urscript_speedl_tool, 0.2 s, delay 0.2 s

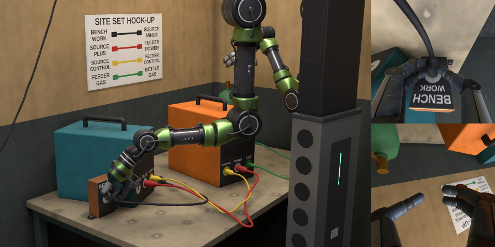R 187 276 2281, -80 59 12, -30 -22 -93, 31, tips 0 -24 129, 12 24 130, -12 24 130. L -245 639 1562, -29 91 28, -69 0 -72, 16, tips 0 16 143, 12 -19 145, -12 -16 145. Base. Camera 712, 0 24 97, 100 0 0

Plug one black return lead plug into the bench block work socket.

speedl(in_tool([0.000, 0.000, 0.000, 0.00, 0.00, 0.00]), a=5) # right
rq_move(193) # right
set_thumb([0.000, 0.000, 0.000]) # right
set_index([0.000, 0.000, 0.000]) # right
set_middle([0.000, 0.000, 0.000]) # right
speedl(in_tool([-0.010, 0.000, 0.005, 0.00, 0.00, 0.00]), a=5) # left
rq_move(252) # left
set_thumb([0.000, 0.000, 0.000]) # left
set_index([0.000, 0.000, 0.000]) # left
set_middle([0.000, 0.000, 0.000]) # left
set_base([0.000, 0.000, 0.00])
